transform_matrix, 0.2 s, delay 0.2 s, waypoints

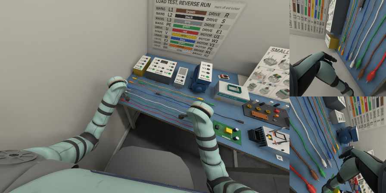R 387 -254 79, -11 -42 -90, 96 -27 0, 61, tips 13 -10 103, 13 89 104, 5 36 63. L 509 235 92, 14 49 -86, -96 27 -1, 61, tips 13 10 103, 13 -89 104, 5 -36 63. Base. Head 8 49. Camera 119 13 584, 57 10 -82, 15 -99 -1
right matrix: 0.243 0.963 -0.115 0.387 0.868 -0.269 -0.417 -0.254 -0.433 0.002 -0.901 0.079; gripper: 0.061; thumb: 0.013 -0.010 0.103; index: 0.013 0.089 0.104; middle: 0.005 0.036 0.063
left matrix: -0.227 -0.964 0.139 0.509 -0.832 0.266 0.486 0.235 -0.505 -0.005 -0.863 0.092; gripper: 0.061; thumb: 0.013 0.010 0.103; index: 0.013 -0.089 0.104; middle: 0.005 -0.036 0.063
base: 0.000 0.000 0.000
head: 0.148 0.853

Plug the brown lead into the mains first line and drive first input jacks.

right matrix: 0.242 0.963 -0.116 0.390 0.869 -0.269 -0.415 -0.256 -0.431 0.000 -0.902 0.077; index: 0.014 0.089 0.104
left matrix: -0.231 -0.964 0.135 0.512 -0.834 0.268 0.483 0.233 -0.501 -0.001 -0.865 0.091; index: 0.014 -0.089 0.104
